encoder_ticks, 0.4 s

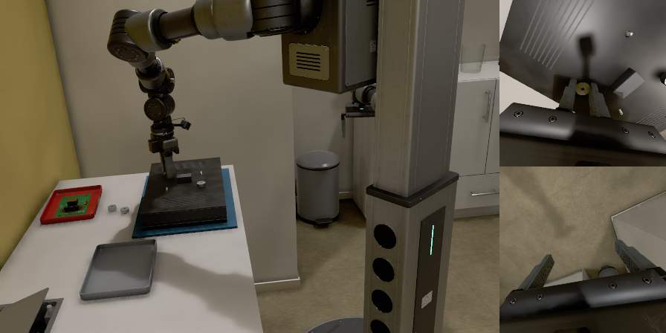R joints 11 10 27 86 20 -101 -1, 425 -503 25, 0 0 -100, 74 68 0, 110. L joints 83 25 -126 77 -51 2 -135, 554 271 75, 0 0 -100, -98 18 0, 23. Torso joints 833. Base. Camera -702 972 645, 72 -59 -37, -65 -76 -6
2171,2159,2350,3027,2280,902,2042,110,2994,2330,613,2929,1472,2066,514,23,833,0,0,2048

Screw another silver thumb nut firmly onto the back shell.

2171,2159,2350,3027,2280,902,2042,110,2944,2356,734,2909,1388,2017,962,38,833,0,0,2048
